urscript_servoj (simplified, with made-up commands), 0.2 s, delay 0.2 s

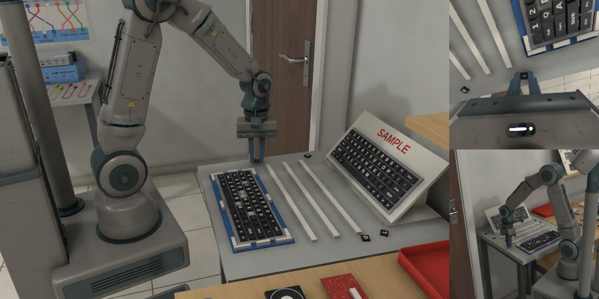R joints -1 14 5 124 -1 43 122, 450 35 21, 0 1 -100, -90 44 0, 16. Torso joints 345. Base. Camera -25 -799 518, 37 82 -44, 90 -43 -5
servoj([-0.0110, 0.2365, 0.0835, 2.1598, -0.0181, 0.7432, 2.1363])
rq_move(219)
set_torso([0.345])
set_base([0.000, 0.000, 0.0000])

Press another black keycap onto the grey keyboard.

servoj([0.0755, 0.1665, 0.1297, 2.1841, -0.0193, 0.7923, 1.6596])
rq_move(228)
set_base([0.000, 0.000, 0.0002])
